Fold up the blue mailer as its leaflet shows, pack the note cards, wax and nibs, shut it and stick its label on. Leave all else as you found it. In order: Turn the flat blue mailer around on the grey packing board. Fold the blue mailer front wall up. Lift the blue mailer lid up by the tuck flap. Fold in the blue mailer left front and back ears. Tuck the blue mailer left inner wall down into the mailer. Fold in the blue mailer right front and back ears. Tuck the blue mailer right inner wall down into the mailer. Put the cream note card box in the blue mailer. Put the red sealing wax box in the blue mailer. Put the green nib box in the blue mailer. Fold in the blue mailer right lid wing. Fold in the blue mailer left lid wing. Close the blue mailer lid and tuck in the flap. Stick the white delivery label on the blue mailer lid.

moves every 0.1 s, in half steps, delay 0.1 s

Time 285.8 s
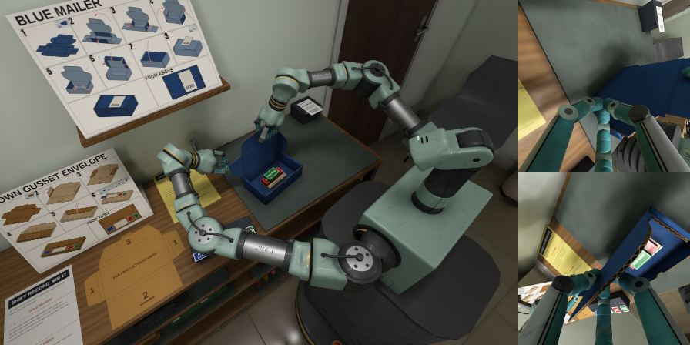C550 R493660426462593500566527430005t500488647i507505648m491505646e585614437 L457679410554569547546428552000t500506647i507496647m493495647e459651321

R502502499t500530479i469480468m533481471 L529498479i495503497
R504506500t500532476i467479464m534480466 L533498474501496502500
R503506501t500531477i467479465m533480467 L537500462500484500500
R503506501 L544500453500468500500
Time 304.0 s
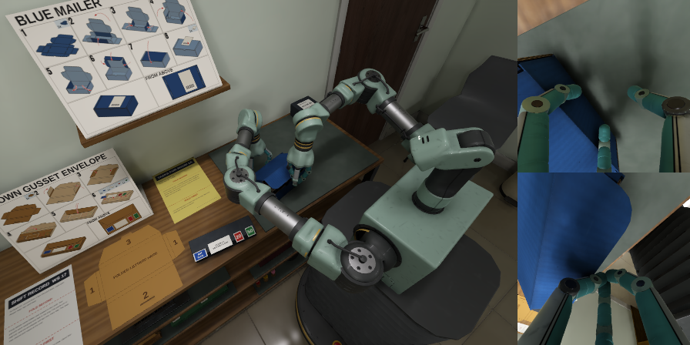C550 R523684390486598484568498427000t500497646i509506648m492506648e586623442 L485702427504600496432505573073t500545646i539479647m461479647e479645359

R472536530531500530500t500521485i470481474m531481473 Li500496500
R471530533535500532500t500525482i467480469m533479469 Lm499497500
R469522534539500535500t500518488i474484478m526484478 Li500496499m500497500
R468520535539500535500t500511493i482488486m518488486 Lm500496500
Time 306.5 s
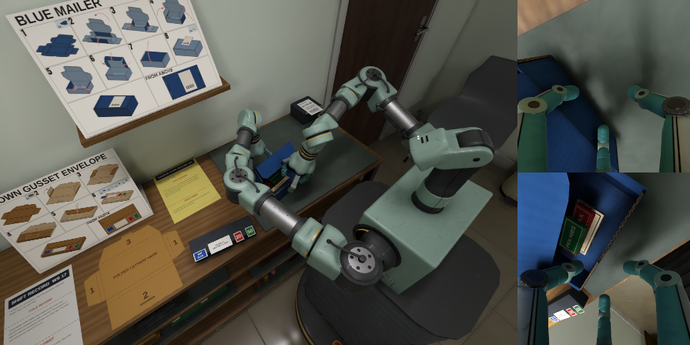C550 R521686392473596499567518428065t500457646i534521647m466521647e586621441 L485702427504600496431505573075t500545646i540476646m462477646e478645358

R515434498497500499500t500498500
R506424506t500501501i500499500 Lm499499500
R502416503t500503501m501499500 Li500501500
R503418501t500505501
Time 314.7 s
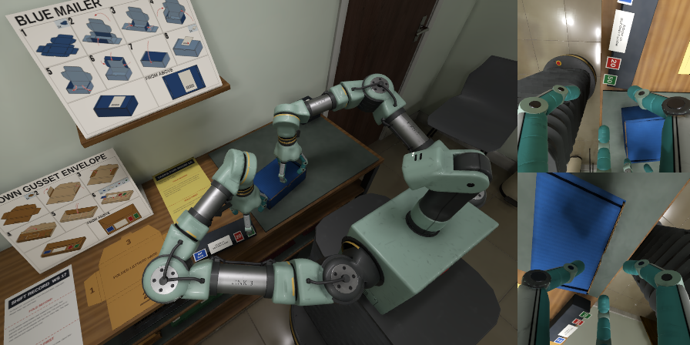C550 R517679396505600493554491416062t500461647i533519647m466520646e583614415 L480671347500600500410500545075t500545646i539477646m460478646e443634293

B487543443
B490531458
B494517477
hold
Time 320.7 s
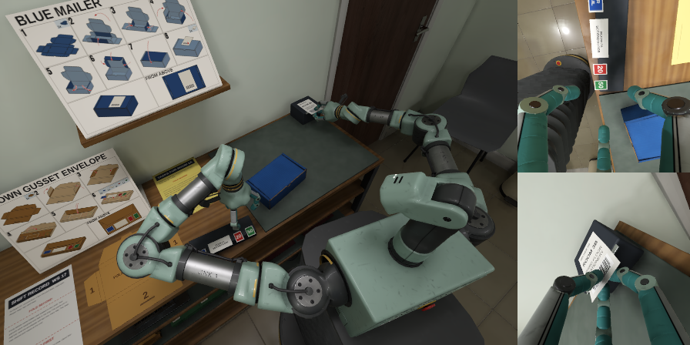C550 R561694505452547574525588460008t500491647i511507647m488507647e637650412 L474671351500600500420500560075t500545646i539477646m460478646e428634304

Ri495497500m505497500
R501498497i494496499
Ri494496499m506496499
Rt500506497i494496496m505496497
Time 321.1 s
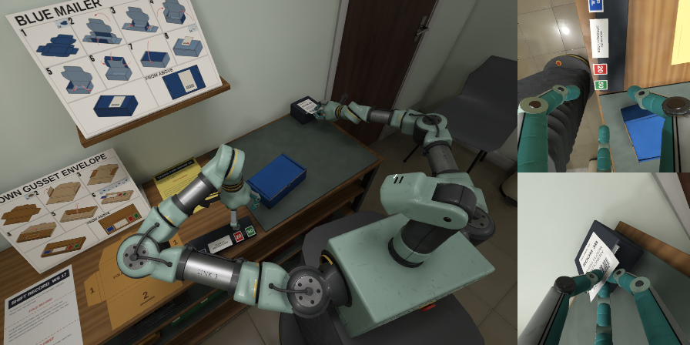C550 R562694505452547574526588460003t500490648i508505648m492505647e638650412 L475671351500600500420500560075t500545646i539477646m460478646e428634304

Rt500514493i485491489m514491490
Rt500521488i477486481m522487482
Rt500523485i475485478m525485479
Rt500522486i475485479m524486480 L503498505t500496500i497502500m504502500
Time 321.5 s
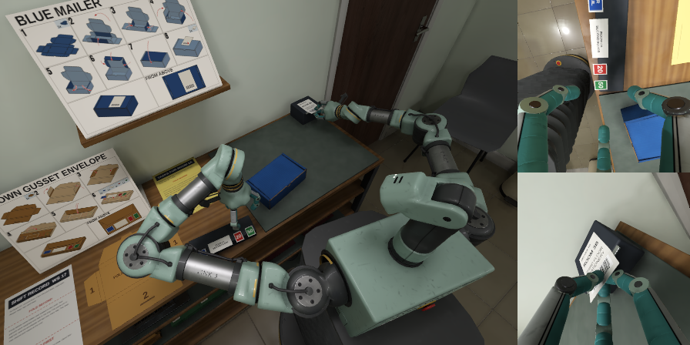C550 R561693506451547574526588461000t500492647i505504646m494504646e637649412 L474671351500600500420500560075t500545646i539477646m460478646e428634304

R501494494 L507506545500504500500t500488500i490506500m510506500
R501488494 L513514591500510500500t500488500i490506500m510506500
R500478496500500500500 L517522627500514500500t500488500i490506500m510505500
R499468498 L518524636500516500500t500488500i490506500m510505500
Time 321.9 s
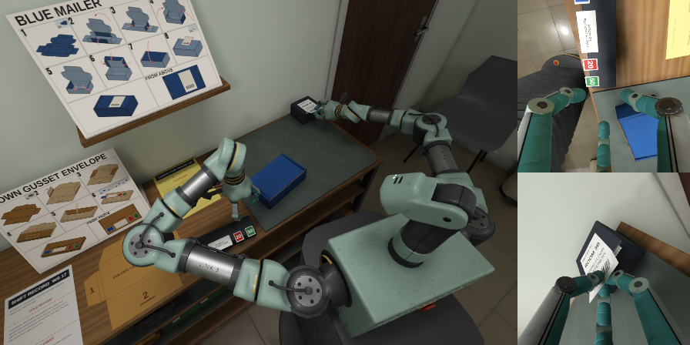C550 R561692505451547574526588461000t500493646i505504646m495504646e637649412 L475673361500600500422500562054t500534646i531482647m469483646e429634310

R499460503 L516524637501516502500t500489500i490506500m510505500
R496452505e481468503 L516524637503516501500i490506500m510506500
R494450506e476466503 L518522636503514501500t500495500i496503500m504503500
R493444507e477466501 L516522630503514501500t500497500i496502500m504502500
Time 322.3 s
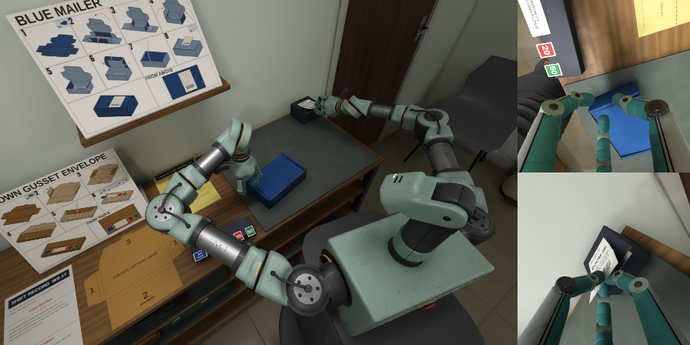C550 R561686507451547574526588461000t500493646i505504646m495504646e637645412 L478678386500600499428501570028t500522646i519489647m481489647e436634328

R494444506e477466501 L511514588t500493497i491505496m509505496
R497438502 L506506543t500499500i498501500m502501500
R492410488499500498500 Lt500494498i492505496m508505496
R486380474498500497500 Lt500503501i502499501m497498501
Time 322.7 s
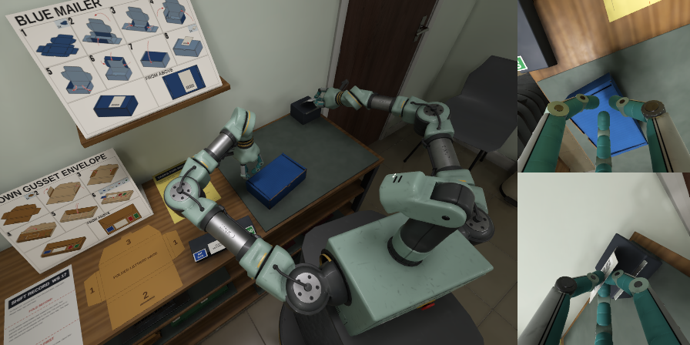C550 R560676509451547574526588460000t500493646i505504646m495504646e634638412 L480680400500600499432500573017t500517645i514492645m486492645e444634341

R481358462 Li503498502m497498502
R480356461495498496500 Lt500503502
R481356462495498496500 Lt500501501
R482354464495498496500
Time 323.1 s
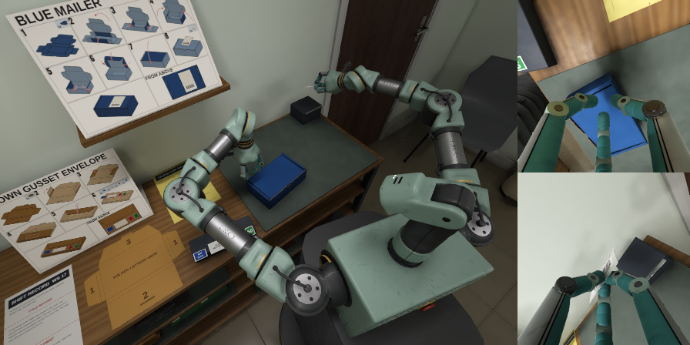C550 R557653503452549573528587459000t500493646i505504646m495504646e634625409 L480680400500600500432500573021t500519646i516491647m484491647e444634341

R483354466495498496500
R481354462495498496500
R477362453494498494500
R468376439493498493500
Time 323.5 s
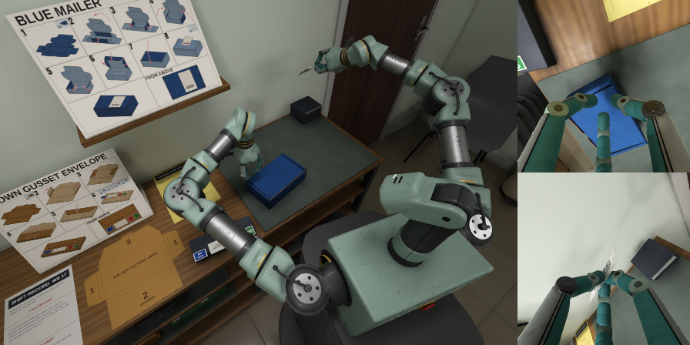C550 R553628497452553570530585457000t500493646i505504646m495504646e629612405 L480680400500600500432500573022t500519647i516491647m484490647e444634341

R454410413489498490500
R440446391485496488500
R432474375482496487500e465440460
R431482373481494486500
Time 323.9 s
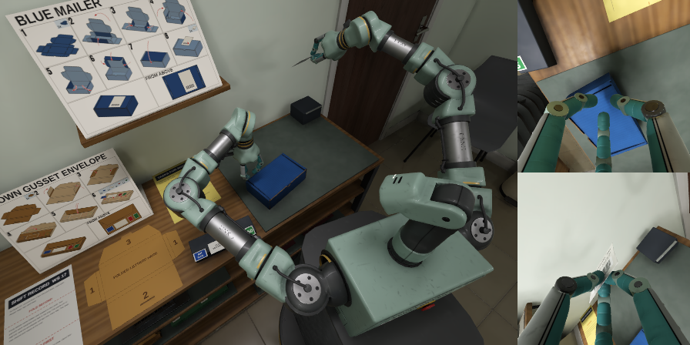C550 R545613482455560565536580451000t500493646i505504646m495504646e622600398 L480680400500600500432500573022t500519647i516491647m484490647e444634341

R432486370481494486500
R432486370481492486500
R430486372481494486500
R431486373481492486500
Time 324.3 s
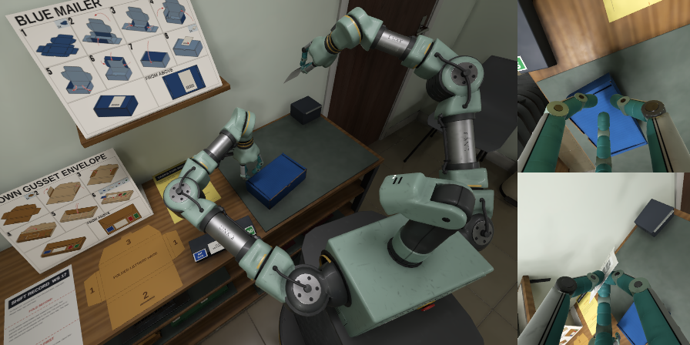C550 R532611459458571557545570445000t500493646i505504646m495504646e616590391 L480680400500600500432500573022t500519647i516491647m484490647e444634341

R430486372481492486500
R432492375481492489500
R440522387484494489500
R449560405485496491500
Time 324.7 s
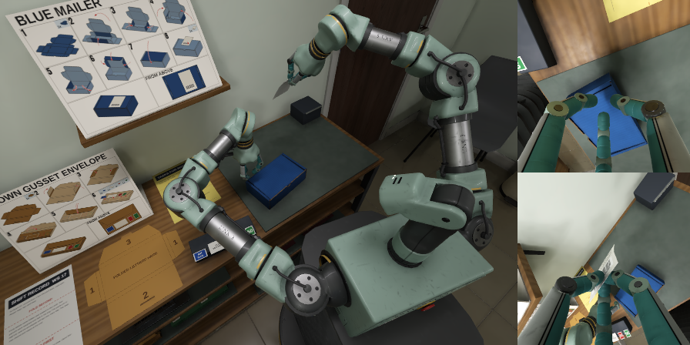C550 R520610437462580546553560440000t500493646i505504646m495504646e606583383 L480680400500600500432500573022t500519647i516491647m484490647e444634341

R465600430490496492500
R476624451492496495500
R485636465493496497500
R486640466493498497500
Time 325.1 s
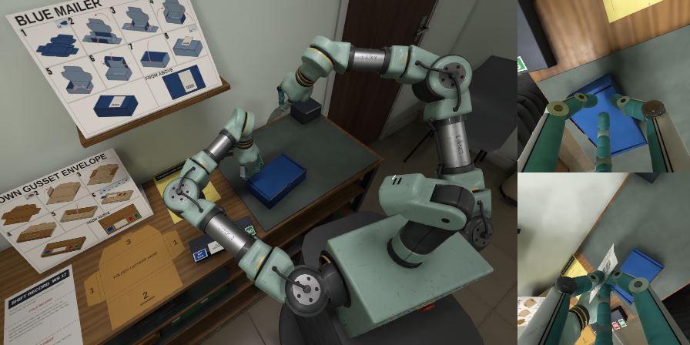C550 R513628425465584541557554438000t500493646i505504646m495504646e602584383 L480680400500600500432500573022t500519647i516491647m484490647e444634341

R485638465493498497500e481540533
R484638463495498496500
R484638463496498498500
R486632466496498498500
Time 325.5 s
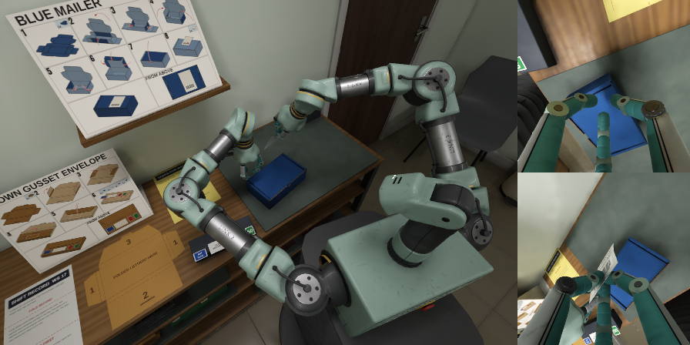C550 R510653419466586537559550436000t500493646i505504646m495504646e600590389 L480680400500600500432500573022t500519647i516491647m484490647e444634341

R492590477
R498542489497498499500
R502506496
hold
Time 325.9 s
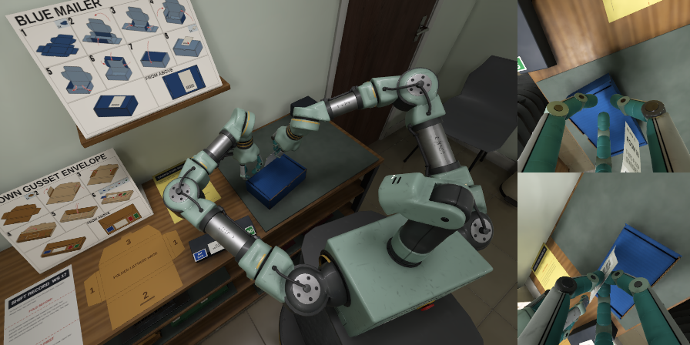C550 R508668415467587536560549436000t500493646i505504646m495504646e596597392 L480680400500600500432500573022t500519647i516491647m484490647e444634341

hold
hold
hold
R504496500 L500498500
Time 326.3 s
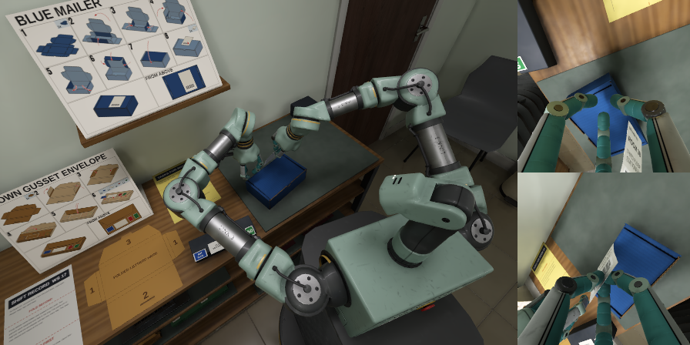C550 R508668415467587535560549436000t500493646i505504646m495504646e596597393 L480680400500600500432500573022t500519647i516491647m484490647e444634341

R506496498
hold
hold
L504496500
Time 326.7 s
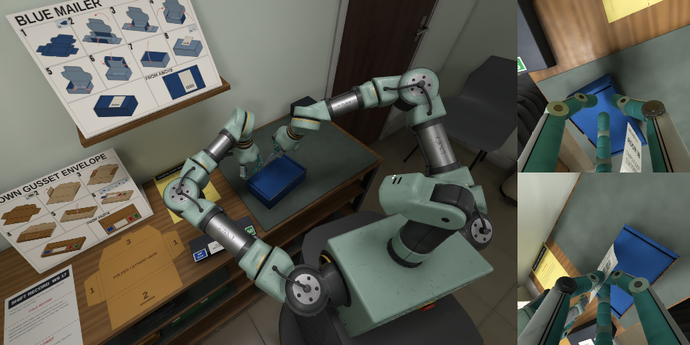C550 R508668415467587535560549436000t500493646i505504646m495504646e596597393 L479680400500600500432500573022t500519647i516491647m484490647e444634341

hold
hold
R507516496
R512532490500502500500
R521544482
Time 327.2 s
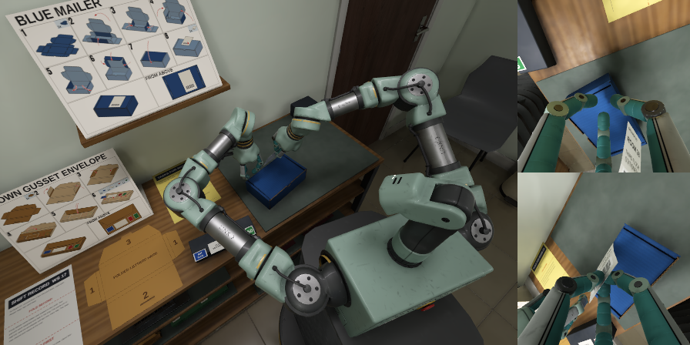C550 R509669415467587535560548436000t500493646i505504646m495504646e596597393 L479680400500600500432500573022t500519647i516491647m484490647e444634341

R526542474 L502498499
R530540469
R532542468 L506498501
R528544470 L523504514
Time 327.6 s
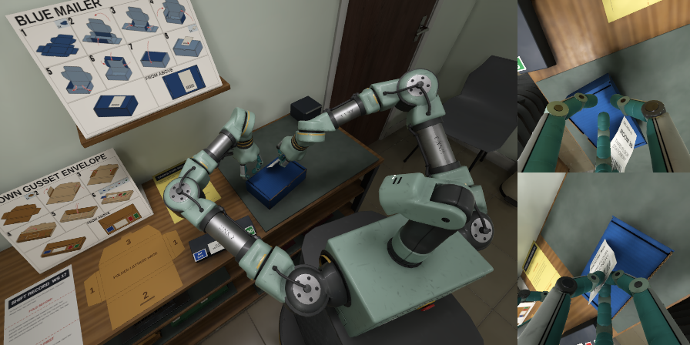C550 R513677411467587536559549436000t500494646i505504646m495504645e597598394 L479680400500600500432500573022t500519647i516491647m484490647e444634341

R524544475 L542508528
R520544480 L556514540
R516542485 L560514545
R512540490e491518508 L560516545
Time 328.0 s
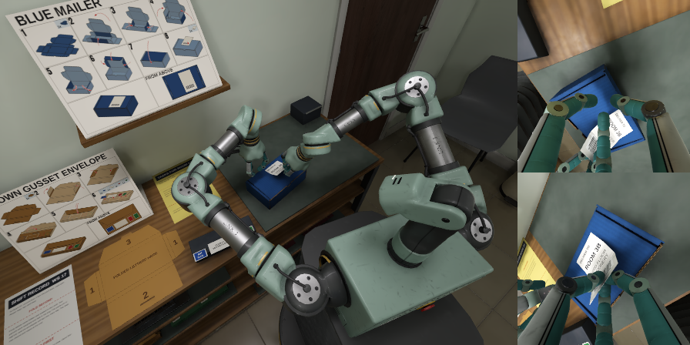C550 R517685407467587536559549436000t500494646i505504646m495504645e598601396 L486682406500600500432500573022t500519647i516491647m484490647e448635346

R508536490 L559516543
R506522494 L559518541
R504510495 L560522538
L560526535
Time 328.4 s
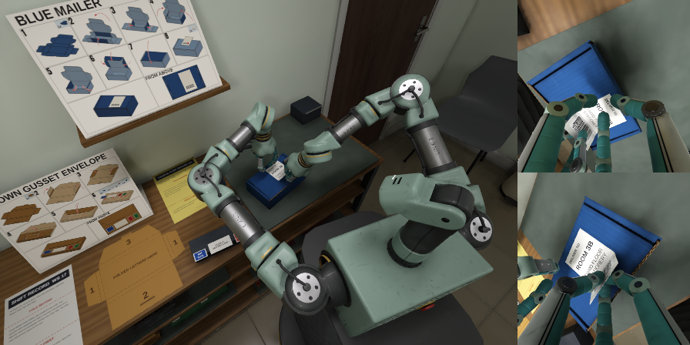C550 R518691406467587536559548436000t500494646i505504646m495504645e596603397 L496686414500600500432500573022t500519647i516491647m484490647e456636355

L555530531
L539530520
L520532509
L504526500
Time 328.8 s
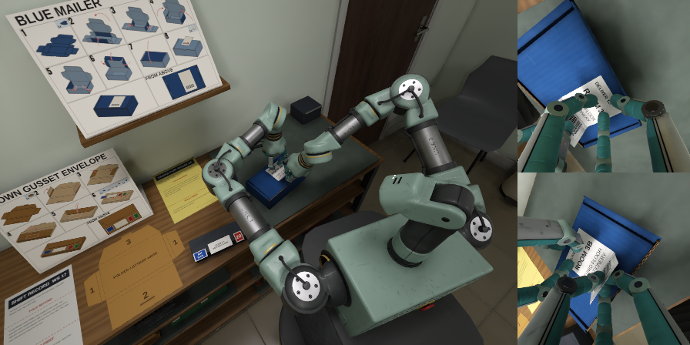C550 R518691406467587536559549436000t500494646i505504646m495504645e596603397 L505692419500600500432500573022t500519647i516491647m484490647e464640361

L501520497
L501510497
Li501500500
hold
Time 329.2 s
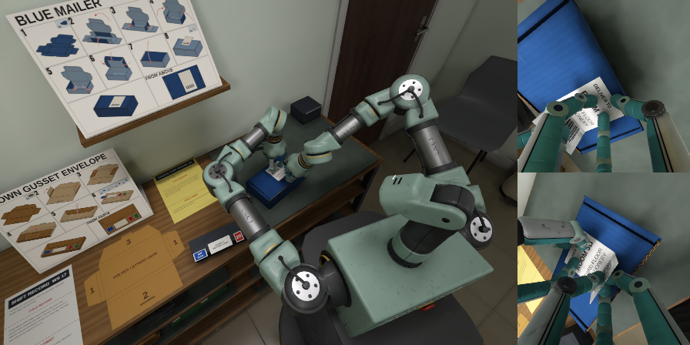C550 R518691405467587536559548436000t500494646i505504646m495504645e596603397 L505694419500600500432499573022t500519647i516491647m484491647e464642362

hold
Rt500511494i487492491m512492491
Rt500499500i499500500m501500500
Rt500499500i501501500m499501500
Rt500498500i502501500m498501500
Rt500497499i503502499m498501499 Li501500500m499500500
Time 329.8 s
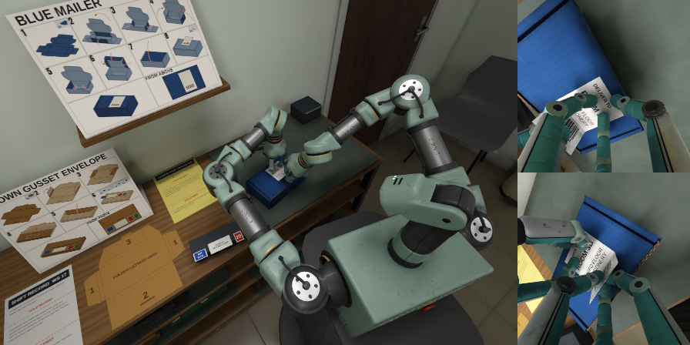C550 R518691405467587536559548436001t500491647i506505647m493506646e596603397 L505694419500600501431499573022t500519646i516490646m484490646e464642362

Rt500492500i508504500m494503500
Rt500491500i511505500m493503500 Li501500501
Ri512504501m493502501
Ri513503501 Lt500501501i502500501m499500501
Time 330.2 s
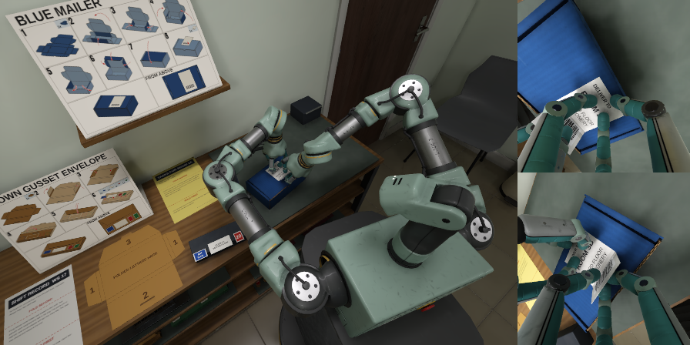C550 R518691405467587535559548436012t500484646i509508645m488509646e596604397 L505694419500600501432499573022t500518646i516490646m484490646e464642362

Ri512502502
R507496500i512501502 Li503501501
R511496495i511501503 Lt500502501
R517498489i510500503
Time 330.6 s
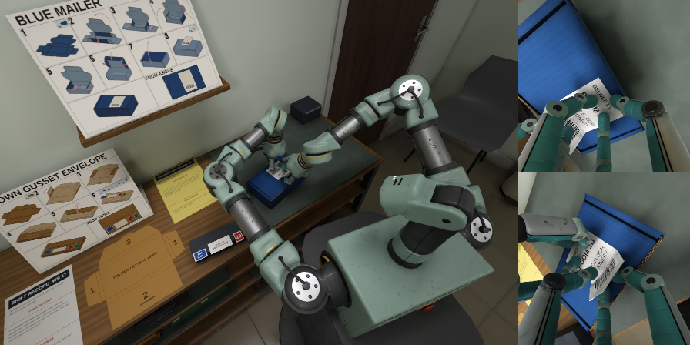C550 R517691405467587535559549436021t500481646i515510645m484509647e596603397 L505694419500600501432499573022t500518646i516490646m483490646e464642362

R522500479i500500501 Li502500501
R525502472i494499500 Lt500503501
R529500467i493499499
R536490470 L499500498
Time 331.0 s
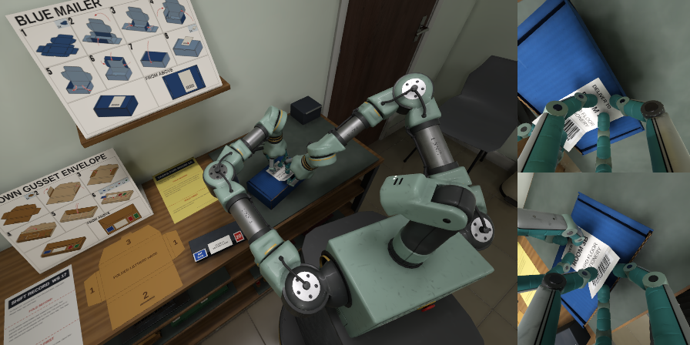C550 R521691402467587536559549436024t500481646i521510647m484509647e598602397 L505694419500600501432499573022t500518646i517491646m483490647e464642362

R544476476 L499490498m500500501
R556454491 L507484488
R564432507e583458485 L522484474
R569414522e600454479 L529494467t500499500i499500500m501500500
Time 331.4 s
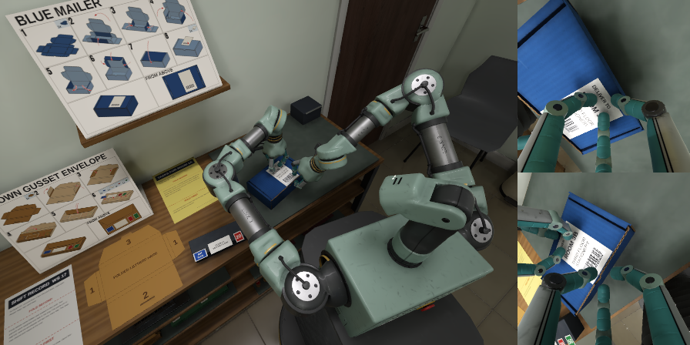C550 R528688399467587536559549436021t500481646i516510646m484509647e604599396 L505693419500600500432500573024t500520647i518491647m483490647e464642362

R569404534e607458474 L521510477m500500499
R562408538e601470476 L510518489m500500499
R552414540e586480478 L502514499
R537436531e560490483 L500500500
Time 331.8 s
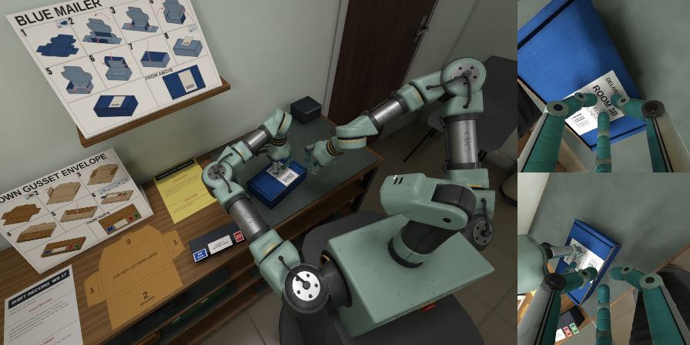C550 R540673404467587536559549436021t500481646i516510646m484509647e622591392 L508694415500600501432499573023t500519647i517491647m483490647e463643361

R520462520e532496491 L499490498i499500499
Re509500499 L514484484
L535482459
R500498496 L546494449
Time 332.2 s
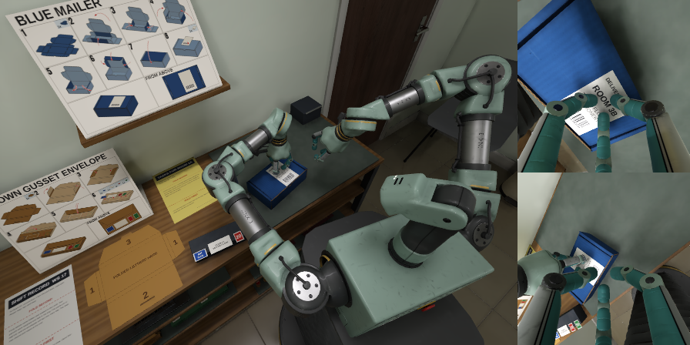C550 R544665408467588535559548436021t500481646i516510646m484509647e630589389 L509693415500600500432500573022t500519647i516491646m483490647e464642361

L534512460
L515520483
hold
L500500500
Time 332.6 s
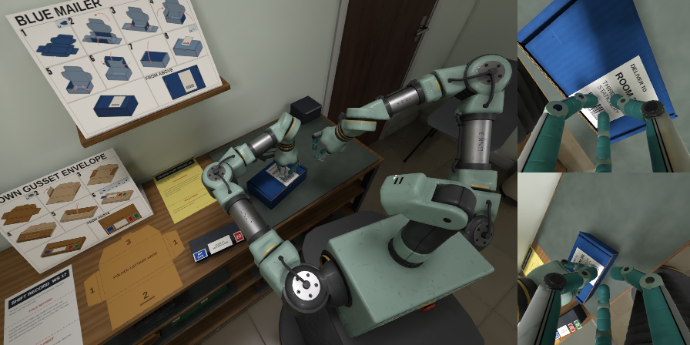C550 R544665408467587536559549436021t500481646i516510646m484509647e630589389 L515694408499600500432499573022t500519647i516491646m483490647e463644361

L501486497
L506480491t500501500
L516482480
L520496475
